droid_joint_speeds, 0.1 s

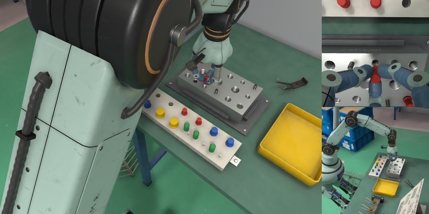R joints -11 23 86 -2 60 -49, 515 98 85, 0 1 -100, 49 87 0, 9, tips 0 -12 146, 10 6 146, -11 6 146. Torso joints 149. Base. Camera 95 -108 591, 42 39 -82, 65 -76 -2

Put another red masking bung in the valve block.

[0.00, 0.06, 0.06, 0.00, -0.11, 0.00, 1.00, 0.000, 0.000, 0.000, 0.000, 0.000, 0.000, 0.000, 0.000, 0.000, 0.000, 0.000, 0.000, 0.00]
